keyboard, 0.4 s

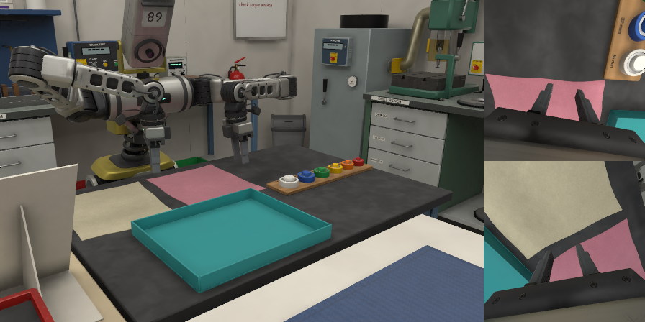R -243 374 1149, -1 100 0, -30 0 95, 44. L -3 399 1308, 11 99 4, 48 -2 -88, 44. Base. Camera 473, 0 30 95, 100 0 0

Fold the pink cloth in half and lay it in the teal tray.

R> d27 f26 w37 q15 L> a25 f15 w13 k2 q7 j5
